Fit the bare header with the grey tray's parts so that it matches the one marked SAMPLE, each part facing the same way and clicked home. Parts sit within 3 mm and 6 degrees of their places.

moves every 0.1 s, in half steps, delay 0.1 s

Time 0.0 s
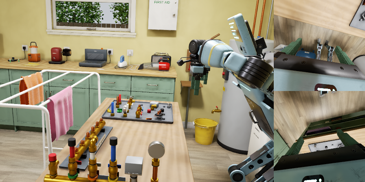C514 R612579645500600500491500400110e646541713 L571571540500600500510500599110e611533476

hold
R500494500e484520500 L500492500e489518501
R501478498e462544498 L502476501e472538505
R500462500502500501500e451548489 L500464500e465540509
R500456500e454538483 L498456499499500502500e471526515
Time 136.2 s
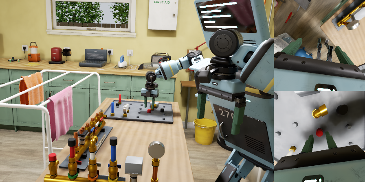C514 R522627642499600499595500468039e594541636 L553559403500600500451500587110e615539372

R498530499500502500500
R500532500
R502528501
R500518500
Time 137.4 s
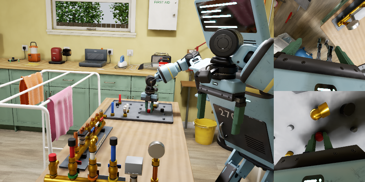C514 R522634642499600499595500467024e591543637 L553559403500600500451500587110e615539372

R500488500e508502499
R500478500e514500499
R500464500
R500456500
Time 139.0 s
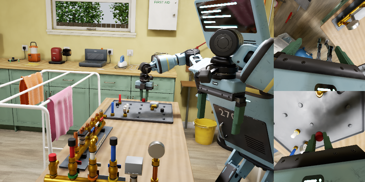C514 R509610626499600499595500467024e584538636 L553559403500600500451500587110e615539372

R431478424e428516498
R431480424e423520494
R431484424e421526489
R431486421e415534484
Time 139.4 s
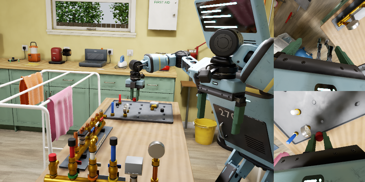C514 R494605609500600499595500467024e567543634 L553559403500600500451500587110e615539372

R431486421e415538479
R430490422
R430492422
R431492421
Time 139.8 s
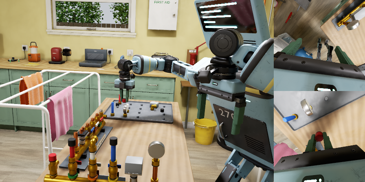C514 R479602592500600498595499467024e547553628 L553559403500600500451500587110e615539372

R431494421
R430494422
R430496422
R437498426e429524427
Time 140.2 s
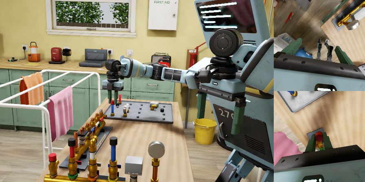C514 R463601574500600498595499467024e528564613 L553559403500600500451500587110e615539372

R443500434e445516433
R456502450
R469506465
R485504484
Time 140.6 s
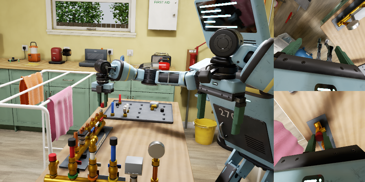C514 R453602563500600498595499467024e518566601 L553559403500600500451500587110e615539372

hold
hold
R500500500
hold
R500504500502498501500
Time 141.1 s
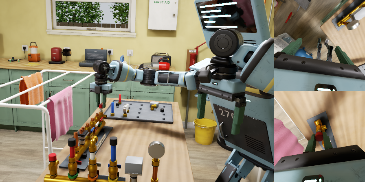C514 R453602562500600498595500467024e518567600 L553559403500600500451500587110e615539372

R502510501
R502514501
R500514500
R500516500
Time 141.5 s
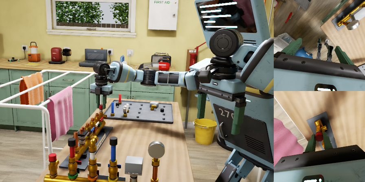C514 R453604562499600499595500468024e518567601 L553559403500600500451500587110e615539372

R500520500
R500522500
R500522500
R500520500
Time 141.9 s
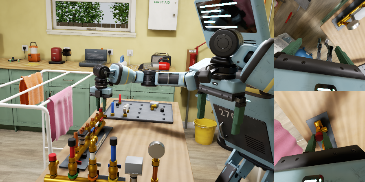C514 R453608562499600499595500468024e519568601 L553559403500600500451500587110e615539372

R499524502
hold
hold
R500514500
R500504500
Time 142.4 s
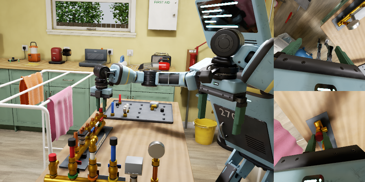C514 R453608562499600499595501468024e519568601 L554559403500600500451499587110e615539372

R500500500
R499496502
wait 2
R500500500500500500500
hold
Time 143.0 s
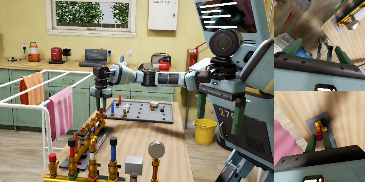C514 R453608562500600499595500468024e519568601 L553559403500600500451500587110e615539372

hold
hold
R500500500500500500512
hold
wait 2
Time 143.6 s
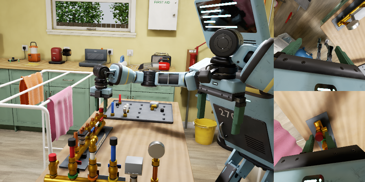C514 R453608562500600498595500468036e519568601 L553559403500600500451500587110e615539372

R500492500
R500472500
R503456505
R511454515500494500500
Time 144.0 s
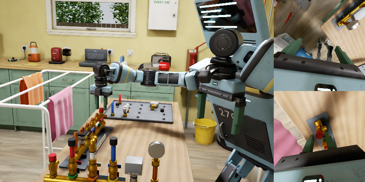C514 R453602563500600499595500468036e518567601 L553559403500600500451500587110e615539372

R525462532500486500525
R540474557500478500500
R553488573497472500500
R558498580496470499500
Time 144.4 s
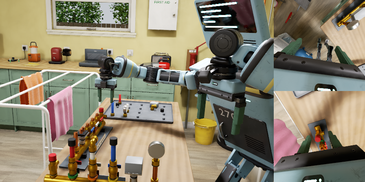C514 R461596574499600498599501484061e526563612 L553559403500600500451500587110e615539372

R561506583498468499500
R559510581497468500500
R560512580496468499500
R559514581497468497500
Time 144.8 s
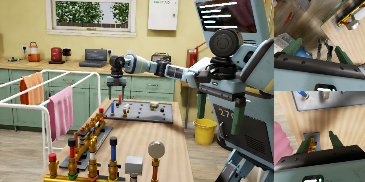C514 R475598592500600496600501508061e544554626 L553559403500600500451500587110e615539372

R559514581498468499500e577458536
R558516580497468500500e577464531
R559518578496470499500e572468524
R559520581497470497500e568470517
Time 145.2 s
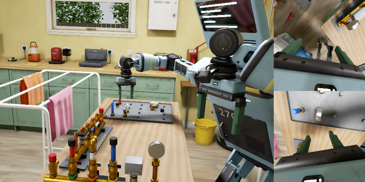C514 R487602610501600494595501532061e561545633 L553559403500600500451500587110e615538372

R559522581498468499500e563478513
R559522578498468499500e560484510
R559522578498468499500e554488508
R559522581498468499500e550492507
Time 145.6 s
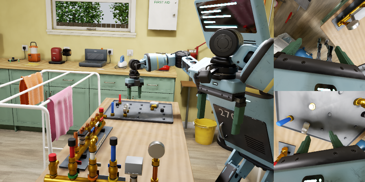C514 R500607628504600493584501554061e575541636 L553559403500600500451500587110e615539372

R559522581497470497500e546498506
R559524578497470497500e540500503
R557526577500468497500e536502502
R558526580500468497500e533506502
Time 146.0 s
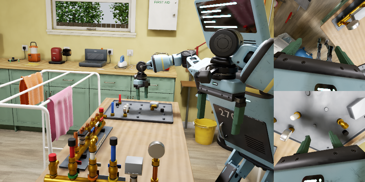C514 R513612645507600493569501572061e584541636 L553559403500600500451500587110e615539372

R558526580498470499500e527508503
R559528578498470499500e521510503
R556528576500470497500e517512502
R550526571500472497500e511516502
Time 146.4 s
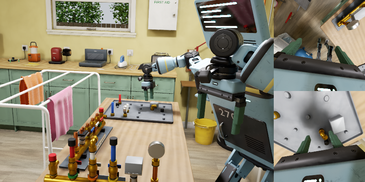C514 R526618663510599493551501586061e589543637 L553559403500600500451500587110e615539372

R542524558498476499500
R531520543498482499500
R520514528501488498500
R509506511
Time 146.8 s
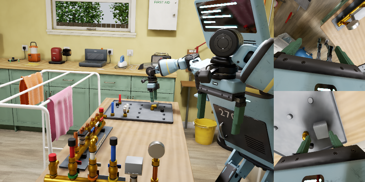C514 R533623673511599494538501593061e590546637 L553559403500600500451500587110e615539372

R503502503
hold
hold
R500518500
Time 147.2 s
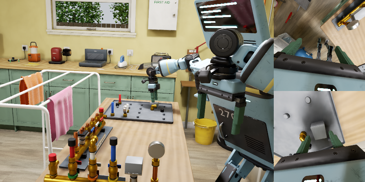C514 R534623673512599495538501593061e590546637 L553559403500600500451500587110e615539372

R503538500
R502542501
R500534500
R500520500
